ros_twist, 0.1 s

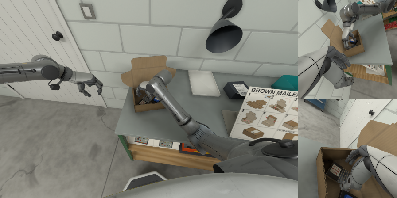R 625 -103 839, 1 0 -100, 73 68 1, 65, tips 12 10 134, 26 91 135, 7 92 135, -11 43 71. L 609 177 964, 0 0 -100, -29 96 0, 34, tips 14 -25 134, 25 -76 136, 7 -76 135, -11 -43 72. Base. Head -13 51. Camera 130 -16 1442, 61 -14 -78, -23 -97 0

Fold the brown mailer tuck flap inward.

right_twist: {linear: {x: -0.001, y: 0.000, z: 0.184}, angular: {x: 0.00, y: 0.00, z: 0.00}}
right_gripper: {position: 0.065}
right_thumb: {thumb_x: 0.000, thumb_y: 0.000, thumb_z: 0.000}
right_index: {index_x: 0.000, index_y: 0.000, index_z: 0.000}
right_middle: {middle_x: 0.000, middle_y: 0.000, middle_z: 0.000}
right_ring: {ring_x: 0.000, ring_y: 0.000, ring_z: 0.000}
left_twist: {linear: {x: 0.000, y: 0.000, z: 0.000}, angular: {x: 0.00, y: 0.00, z: 0.00}}
left_gripper: {position: 0.034}
left_thumb: {thumb_x: 0.000, thumb_y: 0.000, thumb_z: 0.000}
left_index: {index_x: 0.000, index_y: 0.000, index_z: 0.000}
left_middle: {middle_x: 0.000, middle_y: 0.000, middle_z: 0.000}
left_ring: {ring_x: 0.000, ring_y: 0.000, ring_z: 0.000}
cmd_vel: {linear: {x: 0.000, y: 0.000}, angular: {z: 0.00}}
head: {pan: 0.00, tilt: 0.00}
